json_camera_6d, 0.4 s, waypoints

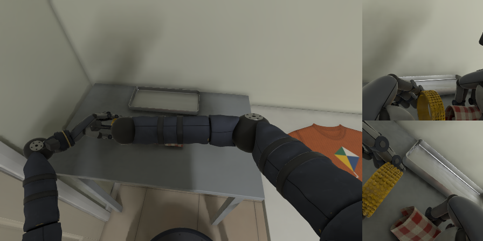R -140 61 673, 0 61 79, 14 -78 61, 14, tips 16 29 124, 23 58 126, 6 58 125, -10 40 65, -21 39 58. L -242 33 648, 79 25 55, -13 96 -24, 51, tips 20 -23 127, 25 -93 127, 2 -85 129, -13 -91 121, -28 -92 108. Base. Camera 583, 0 -62 -79
{"right": {"position": [-0.140, 0.061, 0.673], "rotation": [-0.990, -0.111, 0.090, 0.143, -0.783, 0.606], "gripper": 0.014, "thumb": [0.016, 0.029, 0.124], "index": [0.023, 0.058, 0.126], "middle": [0.006, 0.058, 0.125], "ring": [-0.010, 0.040, 0.065], "little": [-0.021, 0.039, 0.058]}, "left": {"position": [-0.242, 0.033, 0.648], "rotation": [0.593, -0.121, -0.796, -0.129, 0.962, -0.242], "gripper": 0.051, "thumb": [0.020, -0.023, 0.127], "index": [0.025, -0.093, 0.127], "middle": [0.002, -0.085, 0.129], "ring": [-0.013, -0.091, 0.121], "little": [-0.028, -0.092, 0.108]}, "base": [0.000, 0.000, 0.000]}

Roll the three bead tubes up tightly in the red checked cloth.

{"right": {"position": [-0.140, 0.063, 0.674], "rotation": [-0.990, -0.108, 0.089, 0.140, -0.782, 0.607], "gripper": 0.000, "thumb": [0.016, 0.047, 0.119], "index": [0.021, 0.047, 0.123], "middle": [0.006, 0.049, 0.122], "ring": [-0.010, 0.041, 0.061], "little": [-0.020, 0.040, 0.054]}, "left": {"position": [-0.200, 0.015, 0.624], "rotation": [0.611, -0.105, -0.784, -0.139, 0.961, -0.237], "gripper": 0.036, "thumb": [0.021, -0.045, 0.123], "index": [0.024, -0.083, 0.128], "middle": [0.003, -0.078, 0.129], "ring": [-0.013, -0.091, 0.121], "little": [-0.028, -0.094, 0.108]}, "base": [0.000, 0.000, 0.001]}
